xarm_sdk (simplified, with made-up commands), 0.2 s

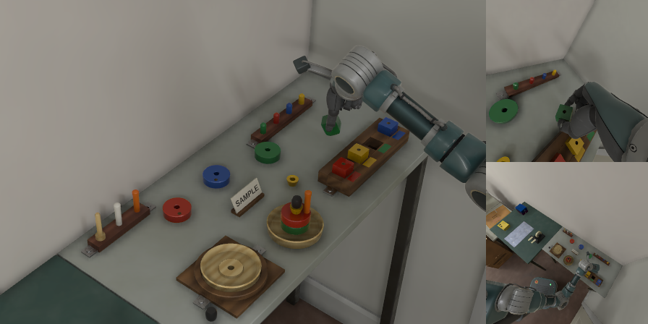R 370 -594 92, 15 -1 -99, 0 -100 1, 15, tips 15 26 124, 15 68 125, 7 45 63, -10 42 56, -22 42 51. Base. Camera 310 770 1077, 14 -76 -63, -98 -19 2
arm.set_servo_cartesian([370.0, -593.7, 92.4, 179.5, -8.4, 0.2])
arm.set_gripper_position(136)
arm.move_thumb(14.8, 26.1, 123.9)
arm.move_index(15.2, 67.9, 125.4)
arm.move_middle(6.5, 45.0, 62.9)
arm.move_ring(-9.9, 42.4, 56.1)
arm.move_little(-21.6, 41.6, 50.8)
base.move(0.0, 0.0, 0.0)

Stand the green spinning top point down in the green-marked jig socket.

arm.set_servo_cartesian([344.5, -599.0, 91.9, 179.5, -15.0, -6.5])
arm.set_gripper_position(3)
arm.move_thumb(16.2, 36.7, 122.2)
arm.move_index(16.5, 58.2, 122.9)
arm.move_middle(6.5, 44.5, 63.6)
arm.move_ring(-10.4, 41.9, 56.7)
arm.move_little(-21.1, 41.2, 51.1)
